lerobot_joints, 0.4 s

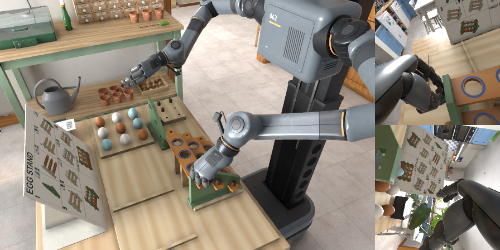R joints 7 80 -39 114 -35 -32 50, 595 -331 229, 73 -49 -47, 63 74 21, 96, tips 17 -13 122, 29 106 123, 6 107 125, -13 41 67. L joints 54 77 -80 120 35 -50 95, 562 205 150, -2 -19 -98, -98 -20 6, 1, tips 16 -34 123, 24 -58 124, 6 -45 64, -14 -43 56. Torso joints 740. Base. Camera 840 681 812, -34 -69 -63, -89 45 -2
{"right_j1.pos": 7.4, "right_j2.pos": 79.9, "right_j3.pos": -39.2, "right_j4.pos": 114.4, "right_j5.pos": -35.1, "right_j6.pos": -31.9, "right_j7.pos": 50.0, "right_grip.pos": 100, "right_thumb_x.pos": 16.9, "right_thumb_y.pos": -13.0, "right_thumb_z.pos": 121.8, "right_index_x.pos": 29.1, "right_index_y.pos": 106.0, "right_index_z.pos": 123.5, "right_middle_x.pos": 5.6, "right_middle_y.pos": 107.0, "right_middle_z.pos": 124.6, "right_ring_x.pos": -13.1, "right_ring_y.pos": 40.5, "right_ring_z.pos": 66.5, "left_j1.pos": 53.7, "left_j2.pos": 77.0, "left_j3.pos": -80.1, "left_j4.pos": 120.4, "left_j5.pos": 34.6, "left_j6.pos": -50.3, "left_j7.pos": 94.7, "left_grip.pos": 1, "left_thumb_x.pos": 15.9, "left_thumb_y.pos": -33.8, "left_thumb_z.pos": 123.0, "left_index_x.pos": 24.5, "left_index_y.pos": -57.7, "left_index_z.pos": 124.4, "left_middle_x.pos": 5.6, "left_middle_y.pos": -45.2, "left_middle_z.pos": 63.7, "left_ring_x.pos": -13.6, "left_ring_y.pos": -43.0, "left_ring_z.pos": 56.1, "t1.pos": 739.8, "forward.pos": 0.0, "left.pos": 0.0, "turn_left.pos": 0.0}

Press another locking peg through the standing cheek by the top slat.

{"right_j1.pos": 12.3, "right_j2.pos": 58.7, "right_j3.pos": -37.8, "right_j4.pos": 114.1, "right_j5.pos": -26.7, "right_j6.pos": -56.2, "right_j7.pos": 33.5, "right_grip.pos": 100, "right_thumb_x.pos": 16.8, "right_thumb_y.pos": -12.7, "right_thumb_z.pos": 121.9, "right_index_x.pos": 29.1, "right_index_y.pos": 105.9, "right_index_z.pos": 123.5, "right_middle_x.pos": 5.6, "right_middle_y.pos": 107.0, "right_middle_z.pos": 124.6, "right_ring_x.pos": -13.1, "right_ring_y.pos": 40.5, "right_ring_z.pos": 66.4, "left_j1.pos": 53.4, "left_j2.pos": 76.7, "left_j3.pos": -80.3, "left_j4.pos": 120.0, "left_j5.pos": 34.4, "left_j6.pos": -50.1, "left_j7.pos": 94.8, "left_grip.pos": 0, "left_thumb_x.pos": 24.8, "left_thumb_y.pos": -62.1, "left_thumb_z.pos": 110.8, "left_index_x.pos": 22.5, "left_index_y.pos": -30.5, "left_index_z.pos": 109.7, "left_middle_x.pos": 5.6, "left_middle_y.pos": -44.7, "left_middle_z.pos": 63.8, "left_ring_x.pos": -13.4, "left_ring_y.pos": -42.5, "left_ring_z.pos": 56.5, "t1.pos": 741.1, "forward.pos": 0.0, "left.pos": 0.0, "turn_left.pos": 0.0}
